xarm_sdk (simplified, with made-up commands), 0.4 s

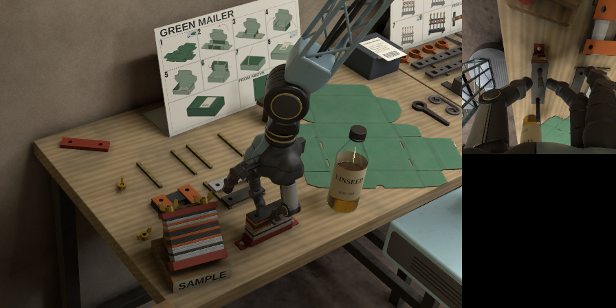R 413 299 75, 4 -1 -100, 100 2 4, 25, tips 0 -25 175, 30 95 177, 0 23 178, -30 94 177. Base. Camera -396 1070 1030, 62 -51 -60, -58 -81 8
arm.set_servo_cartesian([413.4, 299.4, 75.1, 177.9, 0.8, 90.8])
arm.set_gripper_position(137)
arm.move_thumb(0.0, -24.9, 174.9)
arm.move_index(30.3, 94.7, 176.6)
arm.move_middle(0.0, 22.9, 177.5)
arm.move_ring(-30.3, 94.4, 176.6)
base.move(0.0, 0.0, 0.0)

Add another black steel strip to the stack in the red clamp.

arm.set_servo_cartesian([414.0, 299.2, 76.7, 177.8, 0.8, 90.8])
arm.set_gripper_position(180)
arm.move_thumb(0.0, -29.7, 174.9)
arm.move_index(30.3, 95.4, 176.0)
arm.move_middle(0.0, 26.2, 177.2)
arm.move_ring(-30.3, 94.1, 176.8)
